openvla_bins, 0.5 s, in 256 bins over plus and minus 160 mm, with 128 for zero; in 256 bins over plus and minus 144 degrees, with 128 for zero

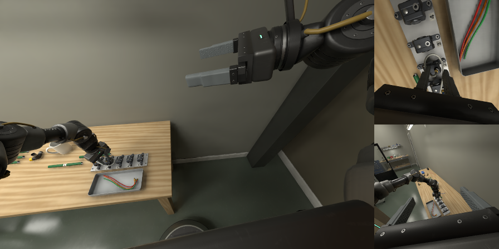R 27 -123 257, -92 0 40, 26 -75 61, 110. L -502 220 766, 0 69 73, -39 67 -63, 29. Base. Head -9 47. Camera 1628, 0 -69 -73

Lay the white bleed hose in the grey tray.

128 128 128 128 128 128 255 128 125 124 128 128 128 69 128 128 128 128 128
